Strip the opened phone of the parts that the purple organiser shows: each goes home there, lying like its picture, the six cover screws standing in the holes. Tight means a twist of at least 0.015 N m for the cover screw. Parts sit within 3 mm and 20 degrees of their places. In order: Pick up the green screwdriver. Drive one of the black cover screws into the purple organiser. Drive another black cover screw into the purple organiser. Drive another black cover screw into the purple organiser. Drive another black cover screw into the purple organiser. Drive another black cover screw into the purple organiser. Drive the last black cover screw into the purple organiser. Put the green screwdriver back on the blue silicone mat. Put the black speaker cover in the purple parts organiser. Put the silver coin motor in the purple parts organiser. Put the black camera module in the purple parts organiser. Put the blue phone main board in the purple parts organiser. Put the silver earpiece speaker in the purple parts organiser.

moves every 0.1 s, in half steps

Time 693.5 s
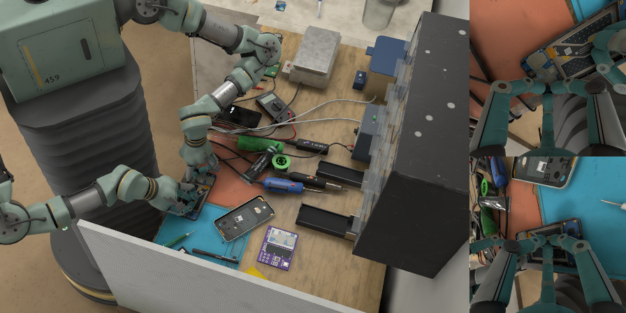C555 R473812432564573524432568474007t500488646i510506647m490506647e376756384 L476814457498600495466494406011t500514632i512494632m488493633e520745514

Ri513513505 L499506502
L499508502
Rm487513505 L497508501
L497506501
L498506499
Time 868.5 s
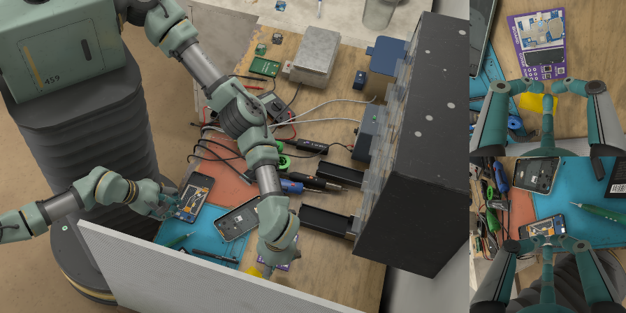C555 R463802423563574523430567475011t500486647i511507647m488507647e366749375 L531806385506600508600494507016t500516633i514492633m486492632e507734446

R480454494t500480500i518510500m483510500e488480482 L482434524478500483500t500519502i517490503m483490503
R479454496t500475500i523513500m478513500 L477434532474500481500t500519507i522487512m478487513
R480452494t500474500i523513500m477513500 L468442541471500479500t500523514i520489513m481489513
R480452494 L462450547468500477500t500517511i514492510m485491510
R480452494 L460460550464500474500i507496504
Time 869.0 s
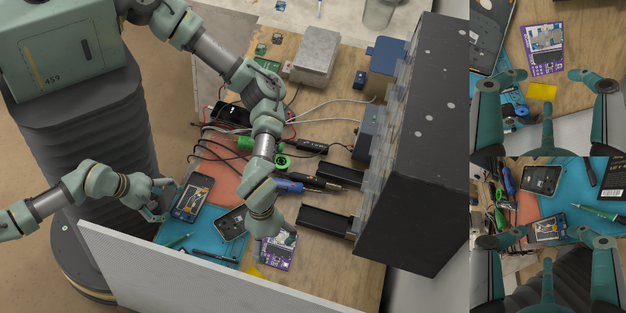C555 R459792421563574522430567475075t500453647i539522647m461522647e363744371 L526794392521597488597480511076t500546646i540477646m460477646e520736467

R480454494 L459462552464500474500
R480454494m498501500 L457464551464502474500
R480454494 L457462551465502473500
R485466497 L457464551465500473500
L459464552465500473500
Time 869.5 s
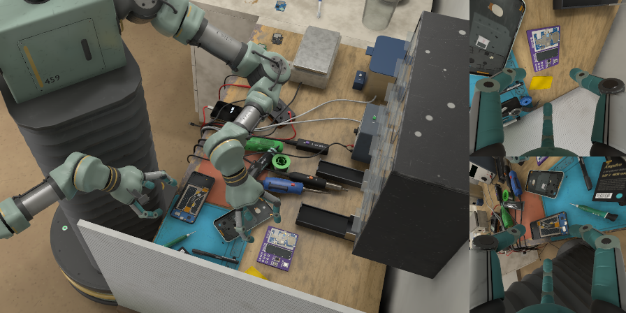C555 R455783420563574522430567475079t500452647i541524647m459524647e361738367 L519787402539584463592465518080t500548646i541476647m458476646e524739486

L457466551464500474500
L461466549466500475500
L471474534476500482500
hold
hold
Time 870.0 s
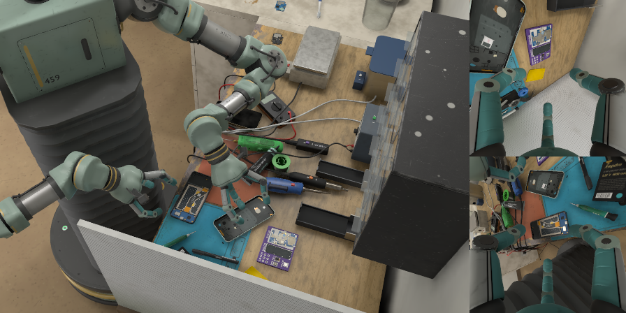C555 R455783420563574523430567475079t500452647i541524647m459524647e361738367 L513781409550570449587457525080t500548646i541476647m458476646e523743498

hold
hold
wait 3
L498498499
hold
hold
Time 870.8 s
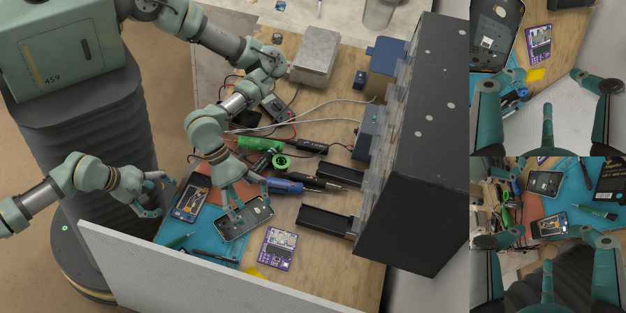C555 R455783420563574523430567475079t500452647i541524647m459524647e361738367 L513782409550570449587457525080t500548646i541476647m458476646e523743497

hold
hold
hold
hold
hold
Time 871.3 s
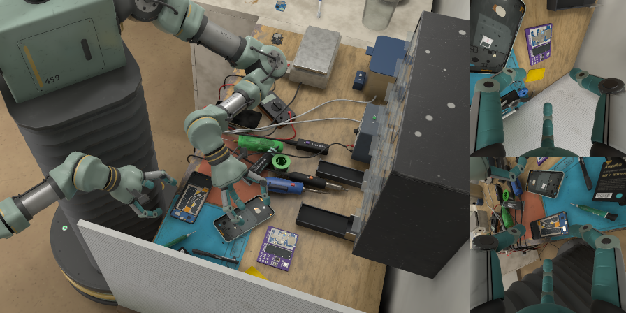C555 R455783420563574523430567475079t500452647i541524647m459524647e361738367 L513782409550570449587457525080t500548646i541476647m458476646e523743497

hold
hold
hold
hold
hold
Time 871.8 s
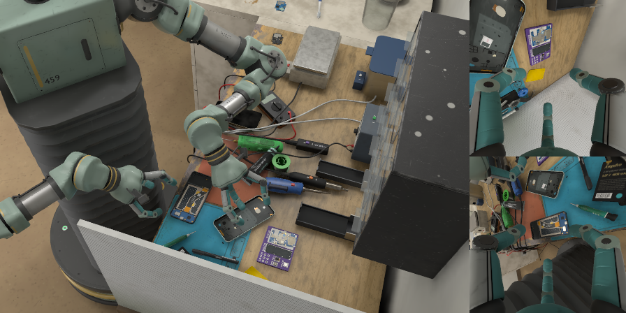C555 R455783420563574523430567475079t500452647i541524647m459524647e361738367 L513782409550570449587457525080t500548646i541476647m458476646e523743497

done
